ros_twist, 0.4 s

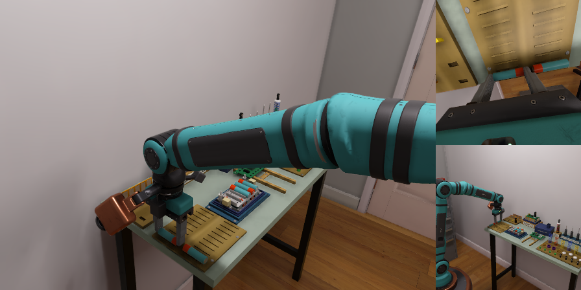R 691 59 807, 0 0 -100, -99 -16 0, 63. Camera 201 407 1348, 63 -64 -45, -69 -72 6

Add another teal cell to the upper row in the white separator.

twist: {linear: {x: -0.001, y: -0.056, z: 0.077}, angular: {x: 0.00, y: 0.00, z: 0.00}}
gripper: {position: 0.060}
